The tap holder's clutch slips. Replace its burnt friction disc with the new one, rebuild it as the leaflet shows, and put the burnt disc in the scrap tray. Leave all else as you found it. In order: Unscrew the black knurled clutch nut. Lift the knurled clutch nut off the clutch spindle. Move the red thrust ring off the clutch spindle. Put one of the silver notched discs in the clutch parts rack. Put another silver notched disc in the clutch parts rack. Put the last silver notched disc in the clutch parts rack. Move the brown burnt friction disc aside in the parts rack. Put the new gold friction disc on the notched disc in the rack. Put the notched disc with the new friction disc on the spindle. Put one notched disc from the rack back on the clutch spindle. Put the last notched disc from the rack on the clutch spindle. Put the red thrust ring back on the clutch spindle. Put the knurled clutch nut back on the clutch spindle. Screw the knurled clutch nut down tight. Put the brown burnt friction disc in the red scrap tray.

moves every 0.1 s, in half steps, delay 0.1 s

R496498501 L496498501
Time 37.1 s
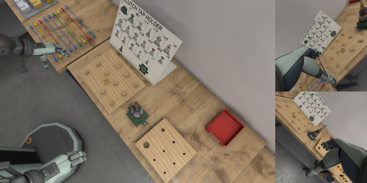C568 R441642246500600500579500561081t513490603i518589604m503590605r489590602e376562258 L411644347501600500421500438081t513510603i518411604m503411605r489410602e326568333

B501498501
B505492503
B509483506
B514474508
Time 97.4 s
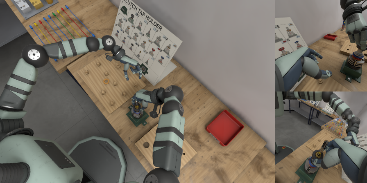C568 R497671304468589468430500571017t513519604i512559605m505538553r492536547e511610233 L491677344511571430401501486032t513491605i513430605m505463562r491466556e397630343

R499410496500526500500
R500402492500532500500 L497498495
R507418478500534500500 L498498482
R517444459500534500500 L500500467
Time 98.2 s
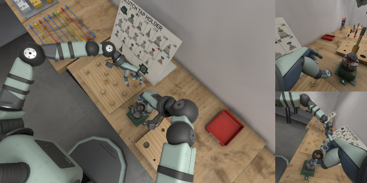C568 R502645292458589485467500595017t513519604i512559605m505538553r492536547e509601206 L492678333511571430401501486032t513491605i513430605m505463562r491466556e395626342

R533498422500536498500e495522411 L505512417
R534498424500534498500e499534418 L506514429
R530498433500530500500e506546431 L505512450
R524498443498526500500e515554449 L502508467
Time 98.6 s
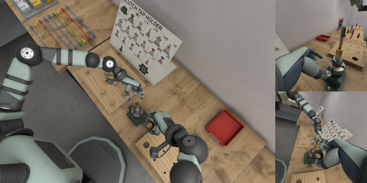C568 R509646276455589497493500600017t511519604i512559605m505538553r492537547e508606186 L494680316511571430401501486032t513491605i513430605m505463562r491466556e396624341

R517498459498520499500t503520495e515548470 L500506484
R508498473498512499500e511530485
R501496487 L496498501
hold
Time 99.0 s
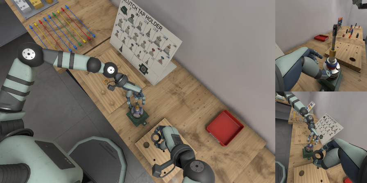C568 R514646267455589504508500600017t511519604i513559605m505538553r492537547e511616177 L495682311511571430401501486032t513491605i513430605m505463562r491466556e398624340

Rt504521494i503480494
hold
hold
hold
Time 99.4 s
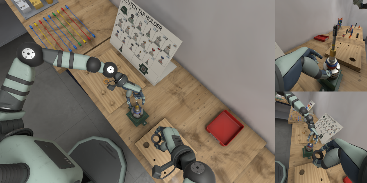C568 R514645267455589503509501600017t512519604i513559605m505538553r492537547e511616177 L495681312511571430401501486032t513491605i513430605m505463562r491466556e397624340

hold
R494498501 L496500501
hold
hold
L496498501
